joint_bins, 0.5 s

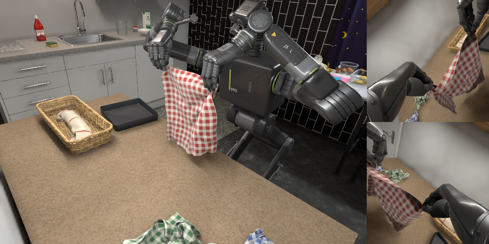R joints 117 47 -64 112 86 -85 55, 469 -116 338, 11 22 -97, 94 29 17, 0, tips 15 43 125, 21 54 126, 5 47 125, -12 47 121, -28 49 110. L joints 113 42 -58 112 81 -93 46, 468 116 338, 16 -6 -98, -90 39 -18, 0, tips 17 -43 125, 21 -54 127, 3 -48 126, -13 -47 121, -28 -49 109. Torso joints 194. Base. Camera 1006 583 603, -59 -64 -50, -75 66 4

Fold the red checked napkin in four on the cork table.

128 128 128 128 128 128 128 0 128 128 128 128 128 128 128 128 128 128 128 128 128 128 128 128 128 128 128 128 128 128 0 128 128 128 128 128 128 128 128 128 128 128 128 128 128 128 128 128 128 128
